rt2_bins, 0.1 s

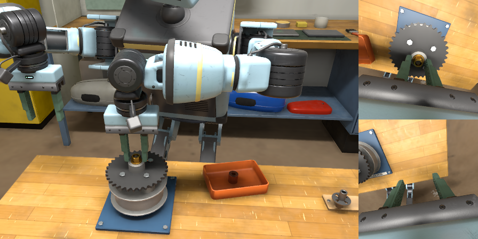R 473 -236 993, 0 0 -100, 15 -99 0, 62. L 496 -1 927, -1 0 -100, 20 -98 0, 30. Base. Camera 1024 226 1344, -85 -20 -49, -23 97 0

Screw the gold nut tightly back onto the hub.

0 128 128 128 128 128 128 112 128 128 128 128 128 169 186 128 128 128
